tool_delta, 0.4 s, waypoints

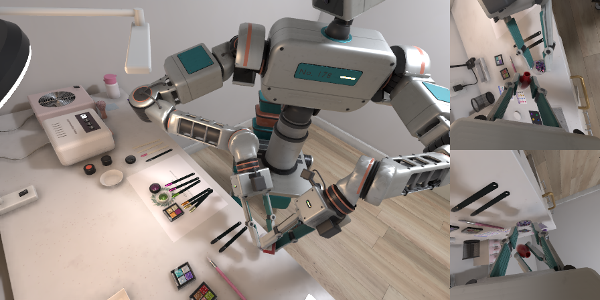R 171 573 307, 29 62 -73, 93 0 37, 39. L 176 525 266, -54 84 -10, 83 54 10, 28. Camera 633, 7 66 74, 99 -11 0

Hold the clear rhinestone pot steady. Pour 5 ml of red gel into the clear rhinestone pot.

R500500500500500500494 L508498504513491538494
